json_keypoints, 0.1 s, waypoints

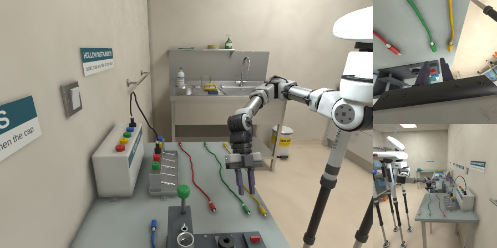R 566 23 895, -4 52 -85, -100 -7 0, 26. Base. Camera 805 550 1325, -7 -94 -35, -100 7 1
{"arm": {"points": [570.1, -39.9, 996.9, 588.7, 24.2, 894.6, 542.5, 20.9, 894.6]}, "base": [0.0, 0.0, 0.000]}

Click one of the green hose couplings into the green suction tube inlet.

{"arm": {"points": [571.1, -49.3, 953.9, 586.8, 28.0, 860.5, 540.7, 23.2, 860.3]}, "base": [0.1, 0.3, 0.000]}
